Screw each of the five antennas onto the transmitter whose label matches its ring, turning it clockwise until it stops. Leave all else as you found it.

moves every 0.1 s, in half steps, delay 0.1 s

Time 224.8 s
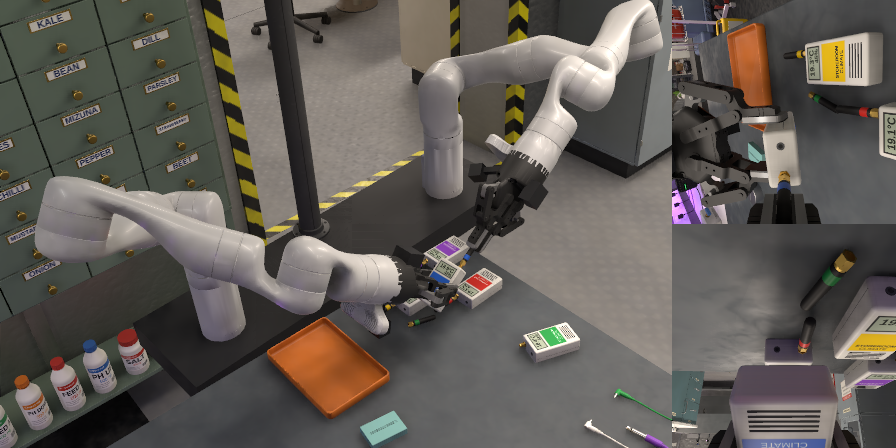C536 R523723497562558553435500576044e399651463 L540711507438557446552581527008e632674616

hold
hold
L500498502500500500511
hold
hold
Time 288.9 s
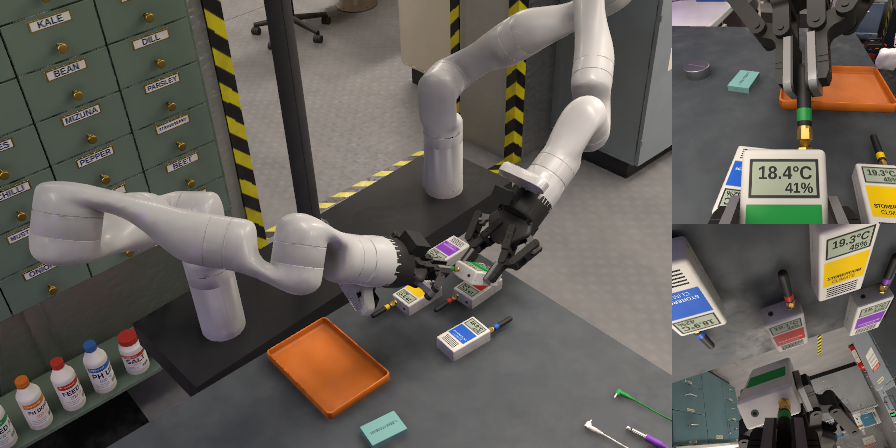C536 R523711493562558552464462585008e397650464 L539722503433548443435500576044e615647615

R500500500544542538500
R500500500544542536500
R500500500542542536500
R500498500540540536500e515466527
R500500500542540536500
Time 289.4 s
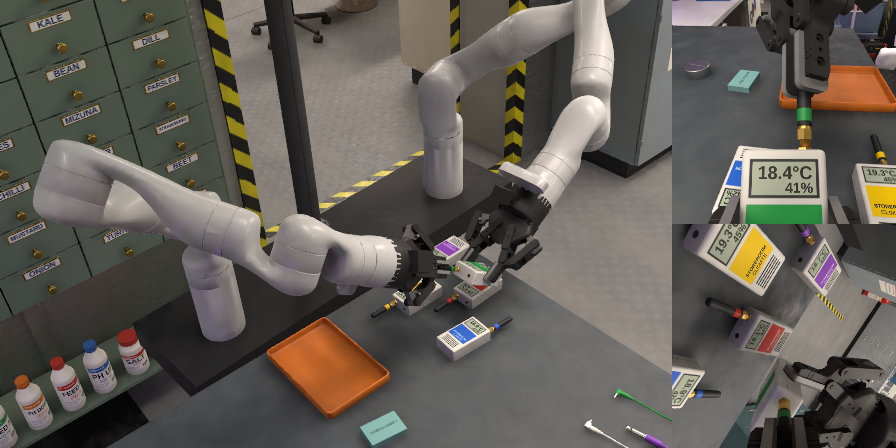C536 R523711493563558552517425564008e401640472 L539722503433548443435500576044e615647615

R500500498542540536500
R500500498540540536500
R500500500540540534500
R500500500540538534500
R500500498540536534500
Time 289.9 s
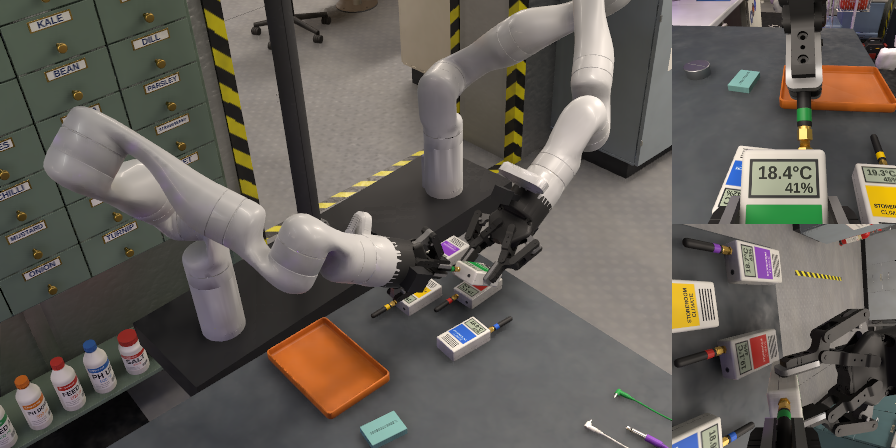C536 R523711493563558552556420521008e405634477 L539722503433549443435500576044e614647615

R500498498538536532500
R500500500538538532500
R500500500538536532500
R500500498536534532500
R500500498536536532500e515486517
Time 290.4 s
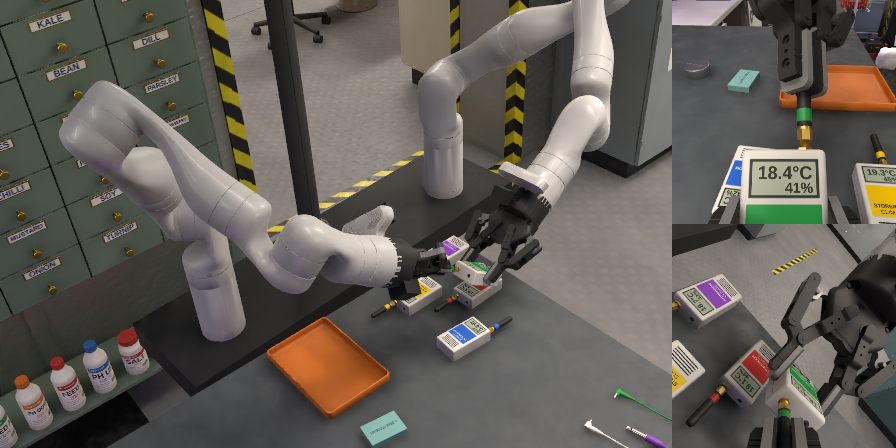C536 R523711493562558552578447466008e412628485 L539722503434549443435500576044e614647615

R500500500535536530500e515486517
R500502500537534530500e531480529
R500500500537534530500e544474540
R500500500536534532500e548474544
R500500500536536532500e548476544
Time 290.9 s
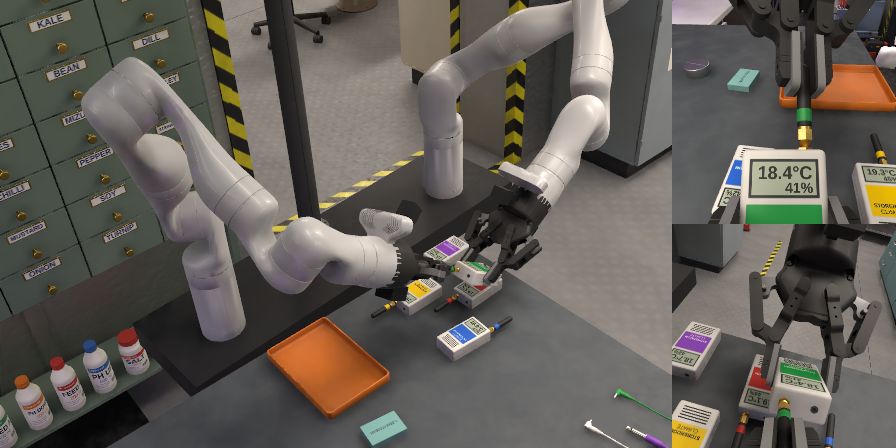C536 R523711493563558552569490428008e421622493 L539722503434549443435500576044e614647615

R500500498538538534500e550482542
R500500498540538534500e548486538
R500500500538536532500e546490534
R500500500536536532500e544492532
R500500500538536532500e541494530
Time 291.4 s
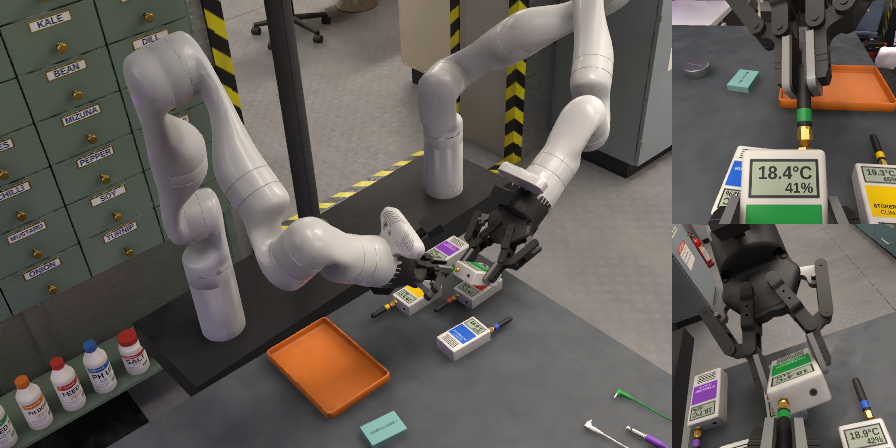C536 R523711493563558552535538415008e433619503 L539722503434549443435501576044e614647615

R500500498537534530500e541498526
R500500498535534530500e541498524
R500500500535534530500e539500526
R500500500535534530500e539502524
R500500500535534530500e539504522
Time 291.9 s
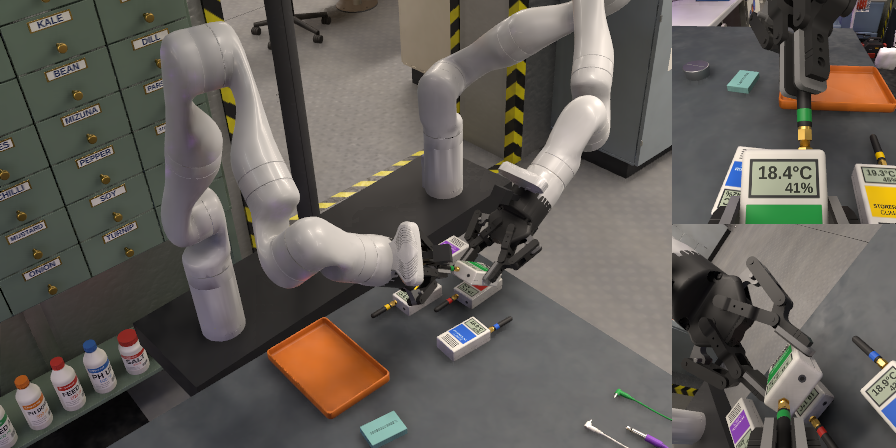C536 R523711493562559552492571430008e445619510 L539722503433549443435500576044e614647615

R500500500535534528500e541506522
R500500500535534528500e541508522
R500500500535532528500e533508516
R500500500533530528500e520504509
R500500498525524521500
